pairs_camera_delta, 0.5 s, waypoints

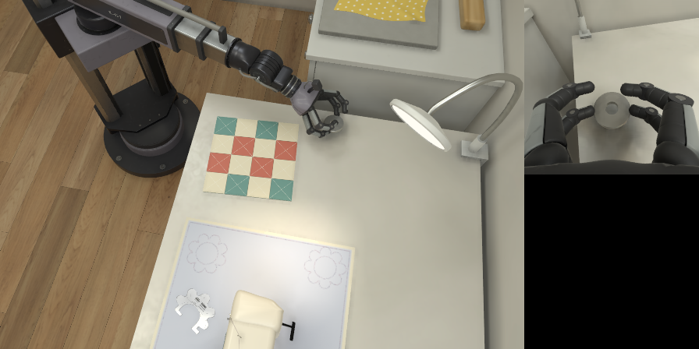R 209 -144 1177, 80 56 20, -47 80 -37, 33, tips 18 -30 137, 18 19 128, -18 32 132, -18 -33 132. Camera 1060, -1 -42 -91

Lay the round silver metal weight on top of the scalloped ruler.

position x=-123 y=+127 z=-62 rotation rx=-0.5 ry=+2.8 rz=+3.8 grip=+1 thumb thumb_x=+0 thumb_y=-1 thumb_z=+0 index index_x=+0 index_y=+0 index_z=+0 middle middle_x=+0 middle_y=-10 middle_z=-3 ring ring_x=+0 ring_y=+10 ring_z=-3
